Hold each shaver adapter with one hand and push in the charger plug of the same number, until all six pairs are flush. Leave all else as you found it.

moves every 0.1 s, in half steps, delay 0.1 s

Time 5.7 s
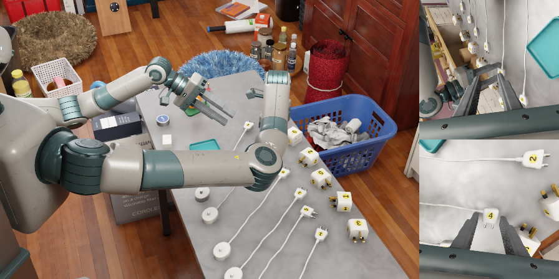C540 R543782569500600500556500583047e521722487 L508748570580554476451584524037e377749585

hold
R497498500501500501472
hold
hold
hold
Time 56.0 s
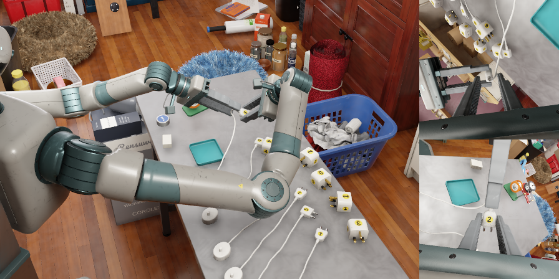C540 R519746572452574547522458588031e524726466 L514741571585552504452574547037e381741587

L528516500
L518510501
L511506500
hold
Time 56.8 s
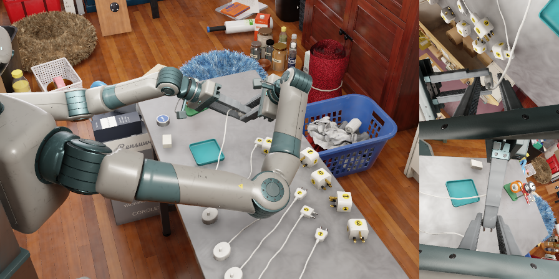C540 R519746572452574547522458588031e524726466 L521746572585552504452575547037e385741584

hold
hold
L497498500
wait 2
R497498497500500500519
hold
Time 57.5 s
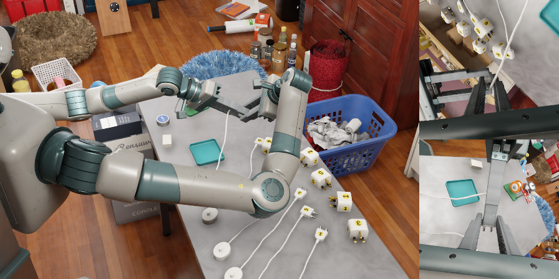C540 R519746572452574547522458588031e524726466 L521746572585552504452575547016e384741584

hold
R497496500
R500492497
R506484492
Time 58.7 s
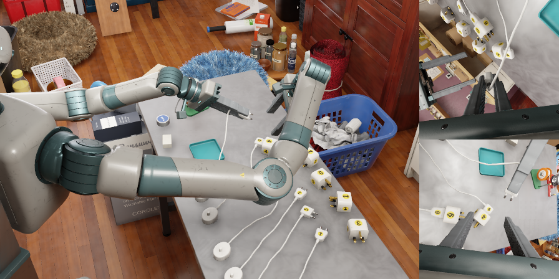C540 R543749562468590530485464592068e525718470 L521746572585552504452574547016e385741584

R609564465475448449500
R602560467472448455500
R591556469473454462500
R572550476478464469500
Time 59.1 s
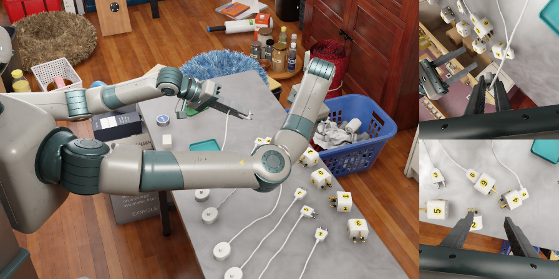C540 R561760556488599510450486585068e525715478 L521746572585552504452574547016e385741584

R550542482485476479500
R525534492
R508522497497494494500
hold
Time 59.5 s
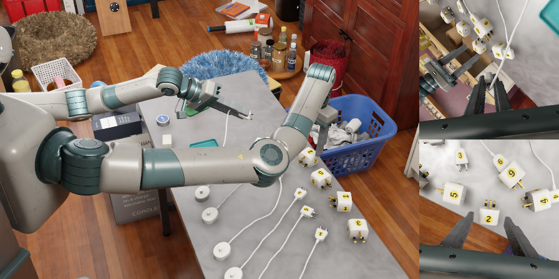C540 R570768554499600501438499578068e524714483 L521746572585552504452574547016e385741584

hold
hold
R496506499
R496518499499500499500
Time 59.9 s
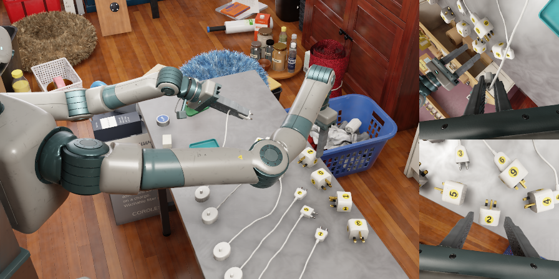C540 R570769554500600501437499578068e524715483 L521746572585552504452574547016e385741584

R496534499
R497546500
R497546500
R497538500
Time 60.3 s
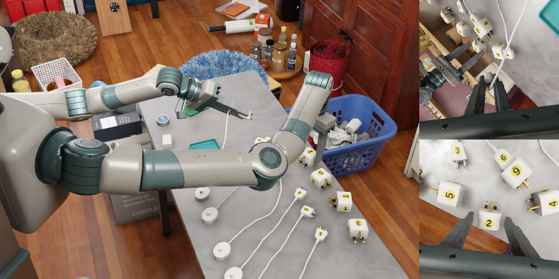C540 R570775554500600500437500578068e524717483 L521746572585552504452574547016e385741584

R497524500
R496514499
R496506499
hold
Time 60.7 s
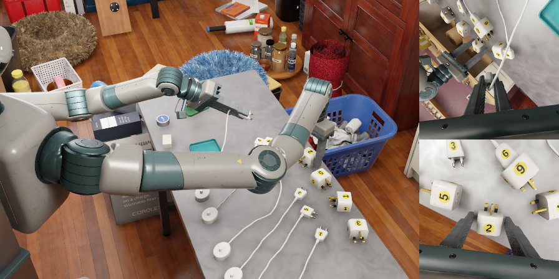C540 R570780554500600500437500578068e523720483 L521746572585552504452574547016e385741584

hold
R497496500500500500469
hold
R497498500
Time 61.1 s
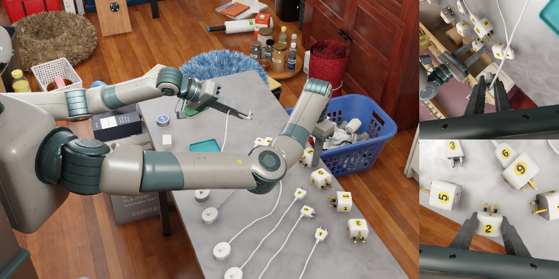C540 R570780554500600500437500578049e523720482 L521746572585552504452574547016e385741584

hold
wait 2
R496484499e501490504
R496466499500498500500e503482503
R494434500503494500500e507470501
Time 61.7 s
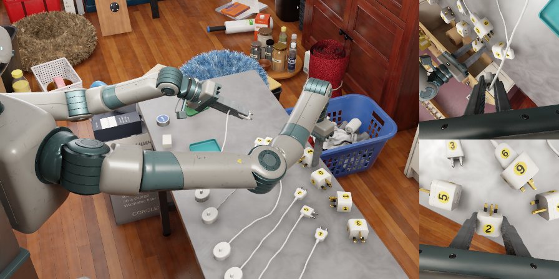C540 R570780554500600500437500578049e523720483 L521746572585552504452574547016e385741584

R489412503506484503500
R479414510510462507500
R466434517514440511500
R459458524520424511500
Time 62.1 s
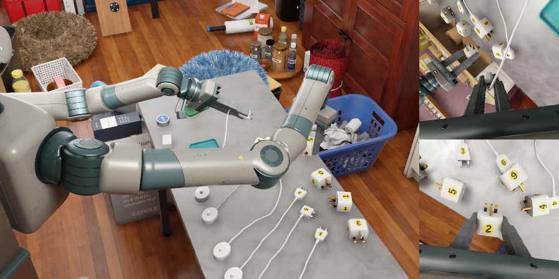C540 R568767555497600504427496568049e525715481 L521746572585552504452574547016e385741584

R455476525523418511500
R455486525527418510500
R453490524530418507500
R455492525533420504500
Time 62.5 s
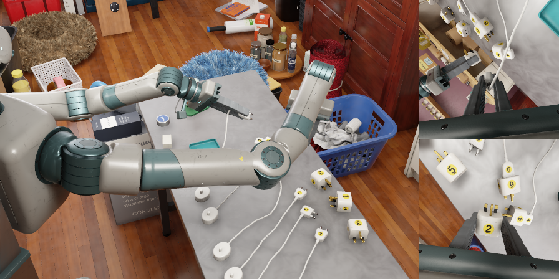C540 R562763559488599512406485531049e525714480 L521746572585552504452574547016e385741584

R455492525534420503500
R456492524537422500500
R456490524538422499500
R456490524541424496500e499514490
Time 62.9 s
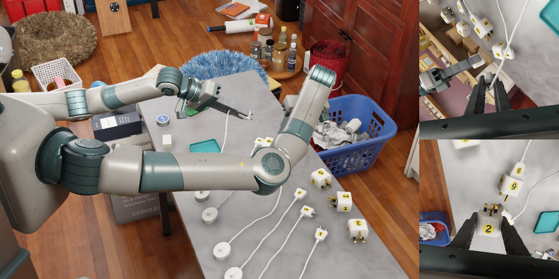C540 R553762564476594524405482475049e525716478 L521746572585552504452574547016e385741584

R455490525542424495500e497514494
R455492525544426490500e497516492
R455490525545428489500
R456490524550430488500
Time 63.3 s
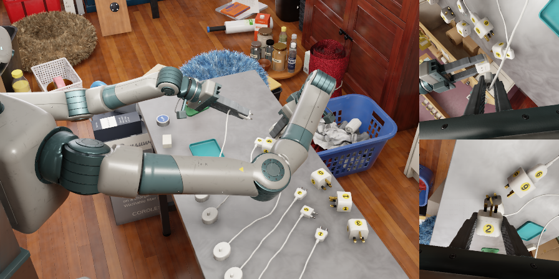C540 R546761568466588534426497432049e525719475 L521746572585552504452574547016e385740584

R456488524550432488500
R455488522550436485500
R453486521547442485500
R452482517540454486500
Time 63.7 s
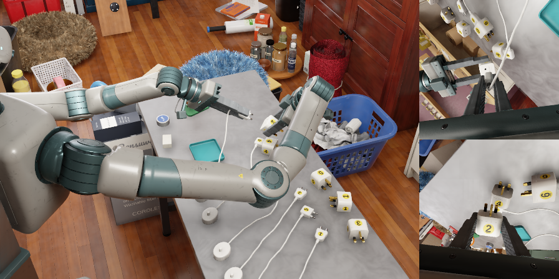C540 R539759572457580543459525412049e524723473 L521746572585552504452574547016e385741584

R453478510530466490500
R459478504517480494500
R466482500
R479488498
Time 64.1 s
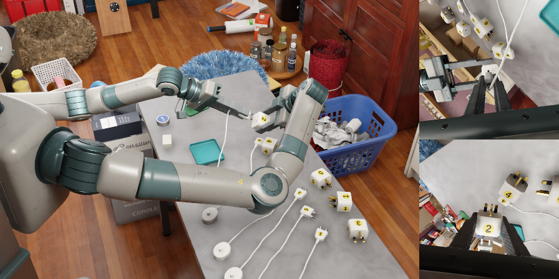C540 R532757574453575547478541412049e523726470 L521746572585552504452574547016e385741584

R490492499
hold
hold
hold
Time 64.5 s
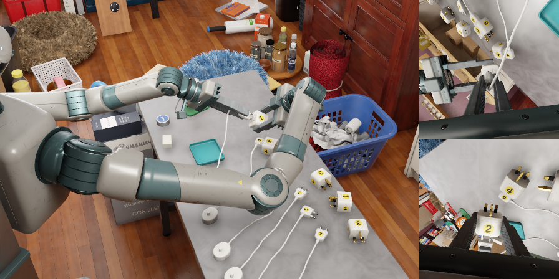C540 R530756574452574547479542412049e523726470 L521746572585552504452574547016e385741584

hold
L500498497
L503500497500498500500
L507502499
L507504499
L508504500
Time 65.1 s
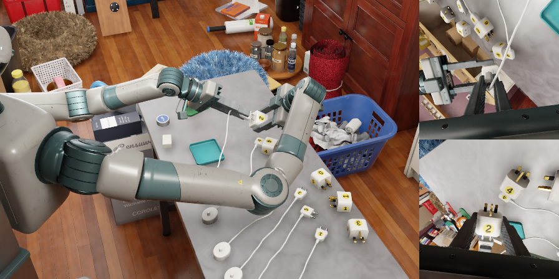C540 R530756574452574547479542412049e523726470 L521746572585552505452574546016e385740583

L510504499
L510504499
L511504500
R490494499 L511504500
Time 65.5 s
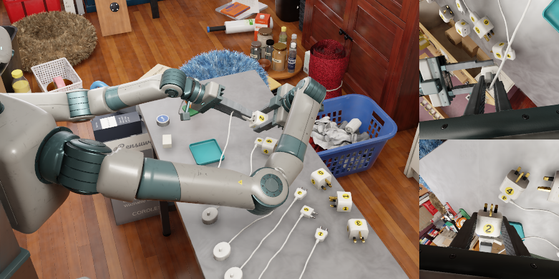C540 R530756574453575547479542412049e523726470 L523747572585552505452574546016e386740582

R489492500 L511506500
R486492500 L511506500e511490494
R483490500 L514508500500500500500
R480488500 L516510501
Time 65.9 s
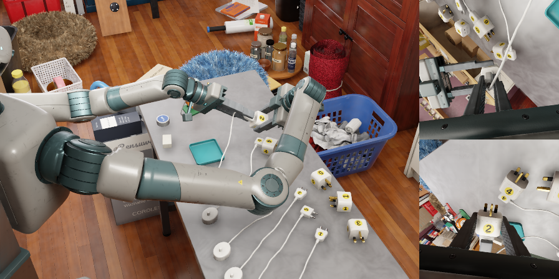C540 R530756574453575547479541412049e523726470 L525748572585552505452574547016e387740581

R480488500 L517510500
R494498500501498501500 L494498500
hold
R496498501 L496498501
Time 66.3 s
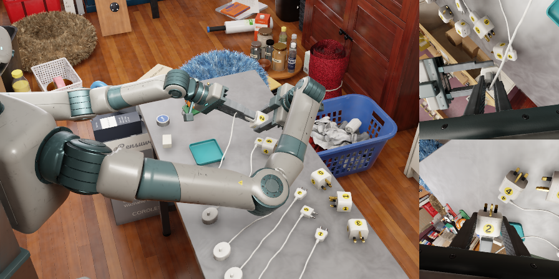C540 R530755574454575547479542412049e523726469 L525748572585553504452574547016e388739581

hold
hold
hold
L497496500500500500519
R496498499501500501500
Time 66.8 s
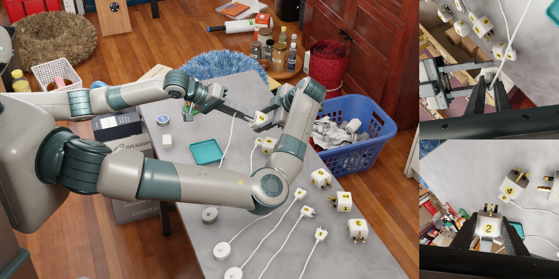C540 R530756574453575547479542412049e523726470 L525748572585553504452574547016e388739581

hold
hold
R497496500 L490494499
L470482498
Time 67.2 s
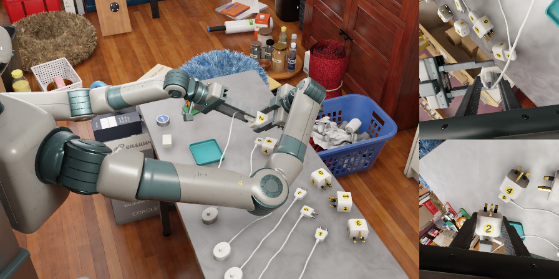C540 R530756574452574547479542412049e523727469 L525748572585553504452574547035e388739581

R500498500 L446466497
R511504500 L419450495
R523514503497496494500 L407442494
R534524517489490477500 L410444494
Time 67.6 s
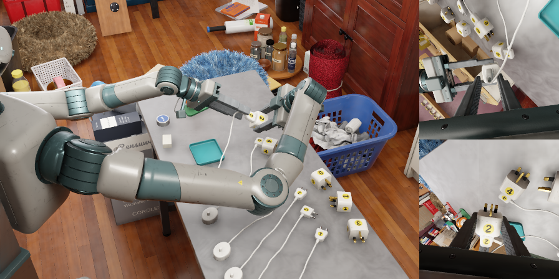C540 R531756574452574547479542412049e523727470 L518744572585553505452574547035e383740585

R539530531478482457500 L425454495e464496535
R539530545466474443500 L446468497
R539528551459470436500 L465478498500500500500
R535528552456468436500
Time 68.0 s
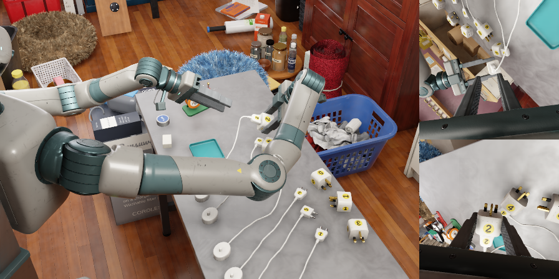C540 R537762579463586535494535407049e522723482 L505736571585552505452574547035e376741591

R534532548458470440500
R530546541463474452500
R524558533473480465500
R517564523
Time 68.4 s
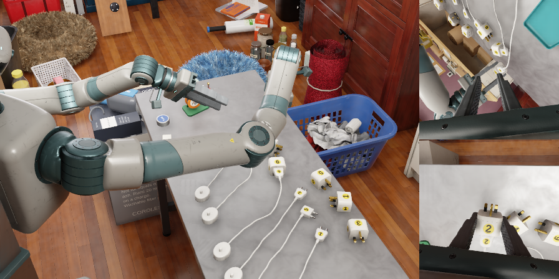C540 R543768587491599507520509402049e517716505 L503735571585552505452574547035e375740592

R508558514
R504542507
R501526504 L497496497
hold
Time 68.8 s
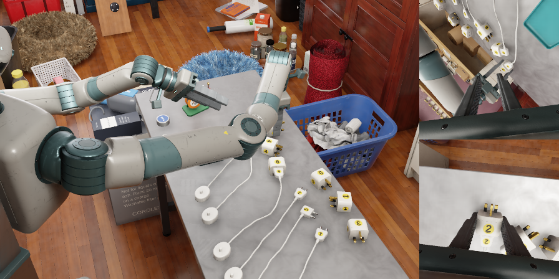C540 R546778591499600501525501403049e513718512 L503735571585553505452574547035e376740592

hold
hold
R496498499
hold
R496498499500500500516 L497498500500500500530
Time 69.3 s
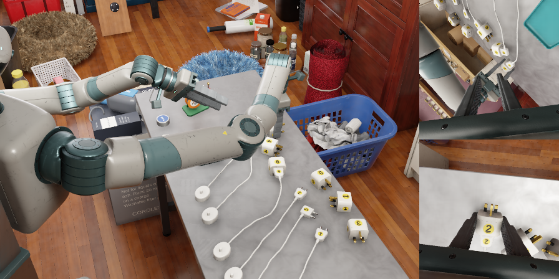C540 R546780591500600501525501403049e513718512 L503735571585553505452574547035e376740592

hold
hold
hold
R496492499 L496498496
R499482499 L494498491499500499500
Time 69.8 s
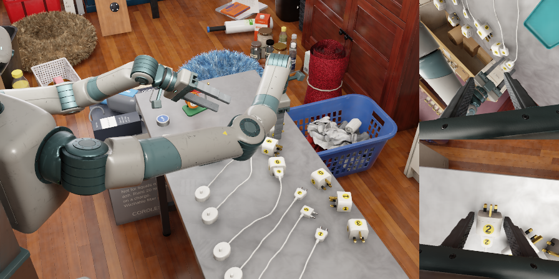C540 R546781591500600501525501403065e513719512 L503735571585553505452574547065e376740592

R499464496 L493500482497500497500
R501436487500504500500 L489502469493502496500
R509420469500514500500 L485504456490502496500
R524428431500532500500 L482506445486502494500
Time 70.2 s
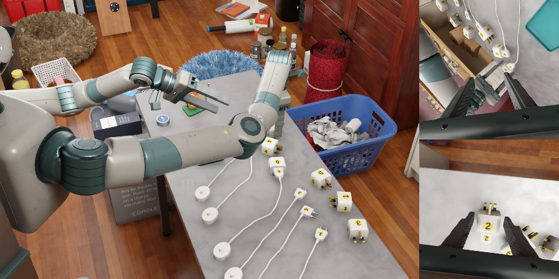C540 R546776591500600501525501403065e513717512 L502735568586552504453575545065e375742591

R539450397500550500503e541486411 L481508435486502494500
R549476370500560500500e544500388 L479510431484504493500
R552488362499564501500 L481508429486504491500
R552496362499566501500 L478508432484504493500e492540475
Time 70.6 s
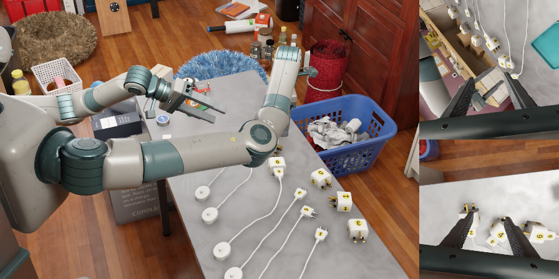C540 R552766576500600501500501400068e520714497 L500737558587549498456580540065e374749587

R552496362499566501500 L478508432484504493500e492540472
R552496362499566501500 L478510432484504493500e492540469
R553496360500564503500 L478510432484504493500e493542465
R553496360499564501500 L478508432484502493500e492542463
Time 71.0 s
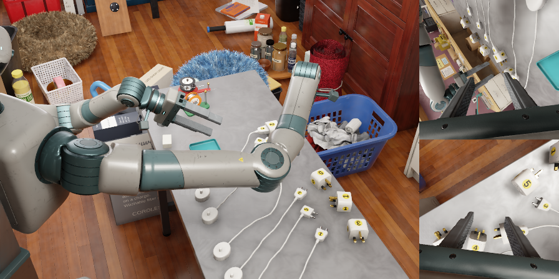C540 R562766552500600501461501408068e525715476 L496739546589544492460586533065e373756582

R554494362500566500500 L478508432484502493500
R552494364500566500500 L479508431484504493500
R552496362500566500500 L478508432484504493500
R552496362499564501500 L478508432486504494500
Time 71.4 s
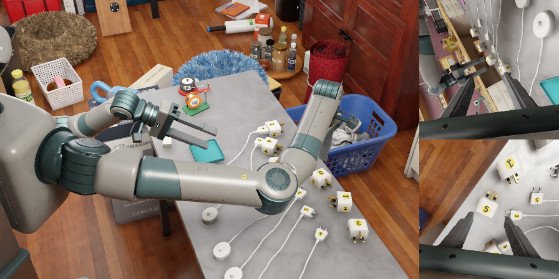C540 R572765528500600501429501430068e527712457 L493740535591540487464590525065e371764575

R553496360499564501500 L478508432484504493500
R552496362499564501500 L479508431484504493500
R552496364500564500500 L479508433484504493500e487538456
R549496370500562500500 L479508436486504494500e489532460
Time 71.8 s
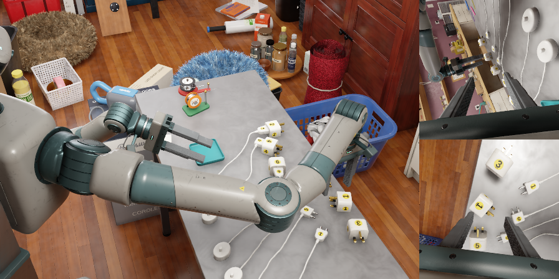C540 R582765505499600501407500462068e525708441 L490742523592535481469593518065e369772567

R546498384500556500500 L480508443487504496500
R537504404499546499500 L483506452490504496500
R527512428499534499500 L486504463492502497500
R513516456499520499500 L490502476494500497500
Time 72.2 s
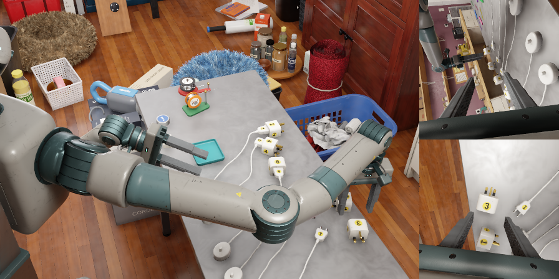C540 R591766484499600501400499496068e524703431 L487744513592530477472595511065e367777560

R503518480 L493500482496500499500
hold
R497504500
hold
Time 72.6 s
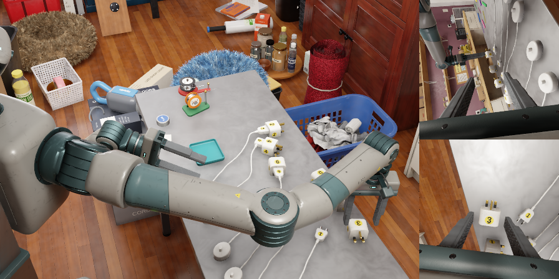C540 R593769479500600501400500505068e523702429 L486744509593529476473596508065e366779557

hold
R496506501
R496518501
R494534503
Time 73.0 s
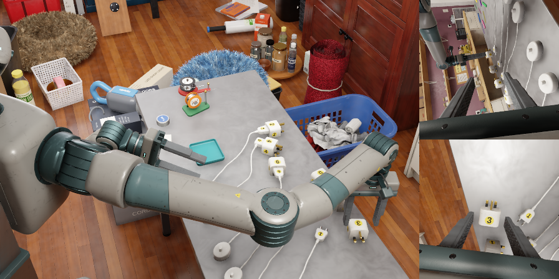C540 R593770479500600501400500505068e523702429 L486744509593529476473596508065e366779557

R496544501
R496544501
R497538500
R497524500
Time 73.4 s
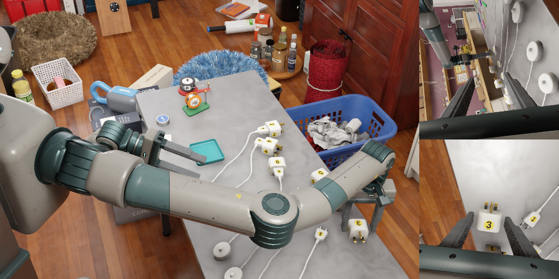C540 R592777479500600501400500505068e523704429 L486744509593529476473596508065e366779557

R499514499
hold
hold
R496498499
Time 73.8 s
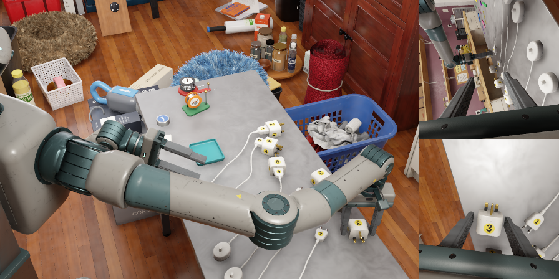C540 R592780479500600501400500505068e523706430 L486744509593529476473596508065e366779557

R496498499500500500469
hold
hold
hold
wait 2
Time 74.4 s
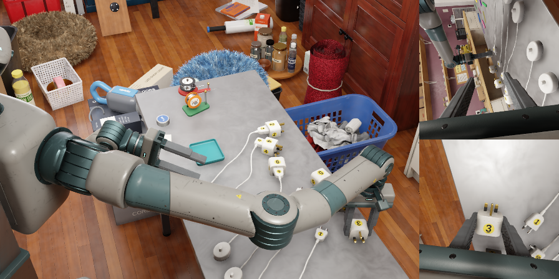C540 R592781479500600501400500505049e523706430 L486744509593529476473596508065e366779557

R497484500
R497468500
R494438500500502500500
R483416503500508500500
R448410512501528504500
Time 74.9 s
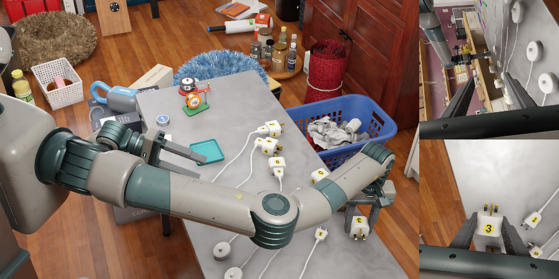C540 R592776480500600501400500505049e523704429 L486744509593529476473596508065e366779557

R411420524500548508500
R380442532501566513500 L496498499
R363462538501574516500
R354476540500578517500
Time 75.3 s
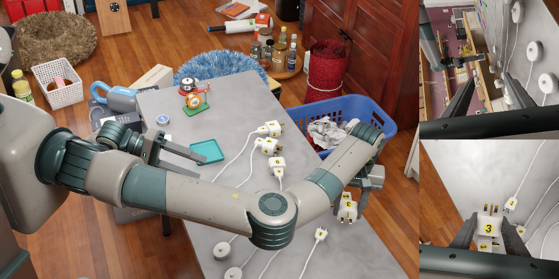C540 R580763483498600501404497528049e521697422 L486744509593528476473596508065e366779557

R351480540499580518500
R351480540497580517500
R353480542496580518500
R351480543494580520500e492488483
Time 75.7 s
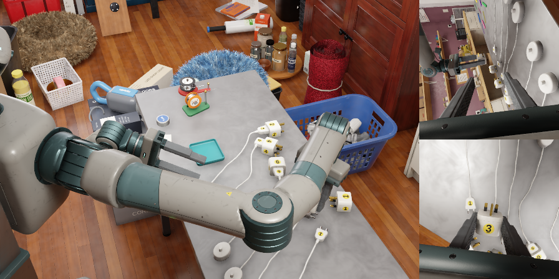C540 R556759490490599503428491569049e518689415 L486744509593529476473596508065e366779557

R353480542494580520500
R353480542491578520500
R354480540489578520500
R360480540489574520500
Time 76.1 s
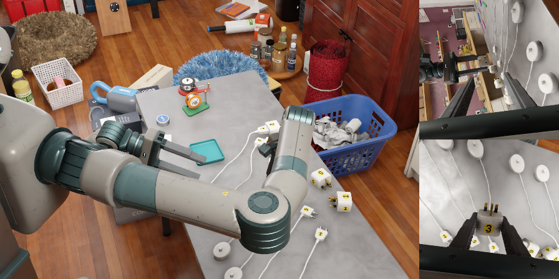C540 R531756497483598505468489594049e516686412 L486744509593529476473596508065e366779557

R370482536490568518500
R390484531490558516500
R409488525491546514500
R435490519493534510500
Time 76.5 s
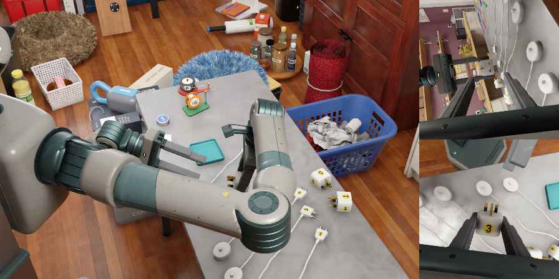C540 R509753503476597507510495599049e517686413 L486744509593529476473596508065e366779557

R456494513496522507500
R477494506
R489496503
hold
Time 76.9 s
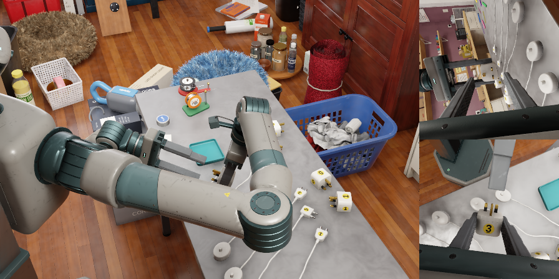C540 R501752505473596508526499597049e518688415 L486744509593529476473596508065e366779556

R497498500
hold
L499498499
L508500497
L521504493500502500500
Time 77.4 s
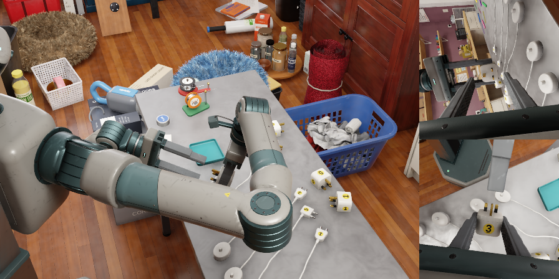C540 R500752505473596508526499597049e518688415 L486744509593529476473596508065e366779556

L541510487e525484503
L554516483e534470517
L558518482e538466516
L557516483e538464516
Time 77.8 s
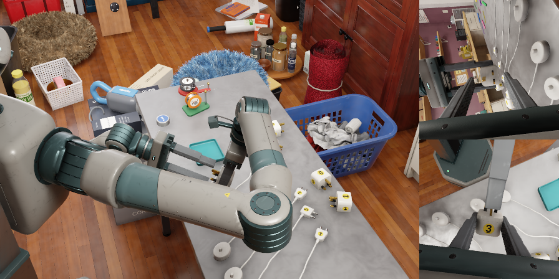C540 R500752505473596508526499597049e518689415 L494747507592529475473596508065e370777557

L547512485e532466516
L537510489e527472513
L523506492e520478511
L514504494e514482511
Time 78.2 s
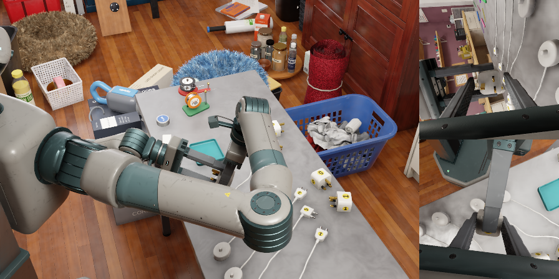C540 R500752505473596508526499597049e518688415 L502749505592529475473596508065e375771560

Le510486510
hold
hold
L497498500500500500467
